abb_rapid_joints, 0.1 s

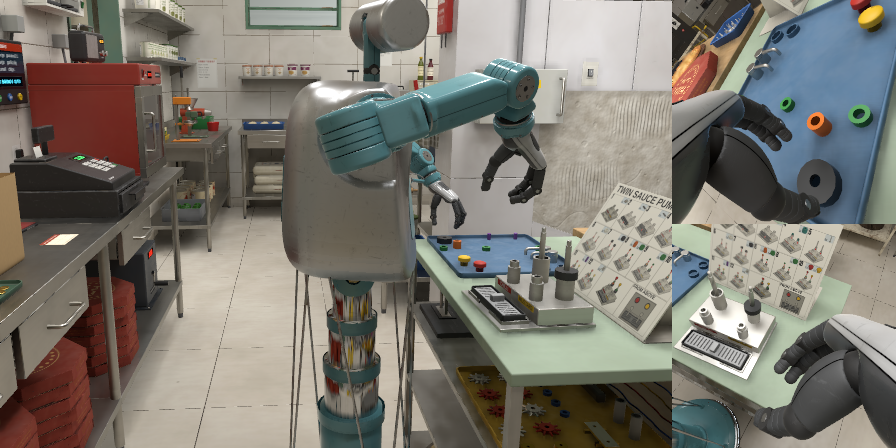R joints 96 107 -73 134 -63 77 -145, 258 -322 335, -35 43 -83, 94 13 -33, 40, tips 15 19 125, 21 74 125, 4 74 125. L joints 67 97 -103 91 143 -31 -80, 325 527 71, 0 0 -100, -83 55 -1, 62, tips 15 -8 125, 24 -85 126, 6 -85 125. Torso joints 402. Base. Camera -53 -1414 529, 1 97 -23, 100 -1 0
T_ROB_R: MoveAbsJ [96.3,107.2,-73.0,134.0,-62.6,77.3,-145.3], vmax, fine, tool0;
T_ROB_R: g_MoveTo 40.2;
T_ROB_R: Set_thumb [15.2,19.0,124.6];
T_ROB_R: Set_index [21.1,74.4,125.1];
T_ROB_R: Set_middle [4.2,74.0,124.9];
T_ROB_L: MoveAbsJ [67.5,96.7,-103.0,91.1,143.1,-30.8,-80.1], vmax, fine, tool0;
T_ROB_L: g_MoveTo 61.9;
T_ROB_L: Set_thumb [15.2,-8.5,124.5];
T_ROB_L: Set_index [23.5,-85.4,125.6];
T_ROB_L: Set_middle [6.4,-85.2,125.4];
Set_torso [402.3];
Set_base [0.0,0.0,0.0];

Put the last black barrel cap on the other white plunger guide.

T_ROB_R: Set_thumb [15.3,19.1,124.6];
T_ROB_R: Set_index [21.1,73.9,125.2];
T_ROB_R: Set_middle [4.1,73.6,124.2];
T_ROB_L: MoveAbsJ [67.3,96.5,-103.3,90.6,143.5,-30.7,-80.6], vmax, fine, tool0;
T_ROB_L: g_MoveTo 62.3;
T_ROB_L: Set_thumb [14.9,-8.8,124.5];
T_ROB_L: Set_index [23.5,-85.6,125.6];
T_ROB_L: Set_middle [6.3,-85.4,125.4];
Set_base [0.0,-0.1,0.0];
